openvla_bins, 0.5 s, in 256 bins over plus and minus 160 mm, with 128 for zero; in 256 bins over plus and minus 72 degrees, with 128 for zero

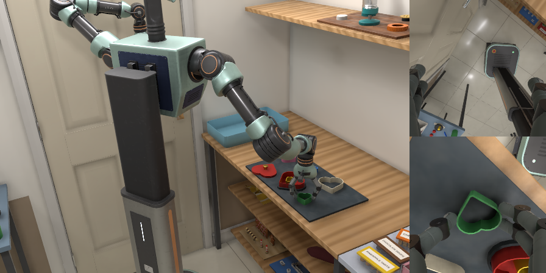R 405 237 1744, 8 90 43, -92 -10 38, 53, tips 0 -35 146, 12 34 147, -12 35 147. L -276 -338 1984, 7 90 43, 82 19 -54, 126, tips 0 75 145, 12 -74 147, -12 -74 147. Base. Camera 1852, -8 -90 -43

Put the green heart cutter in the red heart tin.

126 107 119 128 130 129 73 128 132 128 128 124 128 128 124 128 128 128 128 128 128 128 255 128 128 128 128 128 128 128 128 128 128 128 128
